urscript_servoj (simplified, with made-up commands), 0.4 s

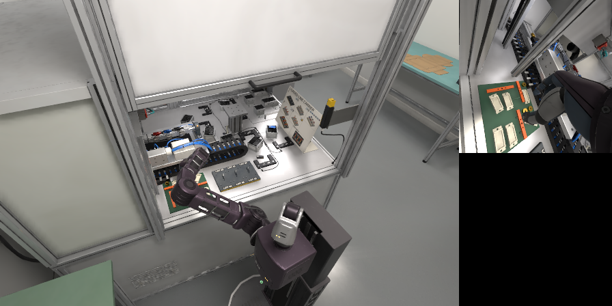R joints 124 23 81 110 -79 -66 -88, 200 -600 239, -3 -2 -100, 53 -85 1, 26, tips 13 12 105, 13 65 105, 5 36 62, -8 34 56, -18 32 50. Torso joints 666. Base. Camera 428 302 1252, -34 -64 -69, -88 47 0
servoj([2.1718, 0.4068, 1.4205, 1.9142, -1.3828, -1.1554, -1.5331])
rq_move(173)
set_thumb([0.013, 0.012, 0.105])
set_index([0.013, 0.065, 0.105])
set_middle([0.005, 0.036, 0.062])
set_ring([-0.008, 0.034, 0.056])
set_little([-0.018, 0.032, 0.050])
set_torso([0.666])
set_base([0.000, 0.000, 0.0000])

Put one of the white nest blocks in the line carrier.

servoj([2.3410, 0.7051, 1.3901, 1.6181, -1.4393, -1.1465, -1.7162])
rq_move(176)
set_thumb([0.013, 0.013, 0.104])
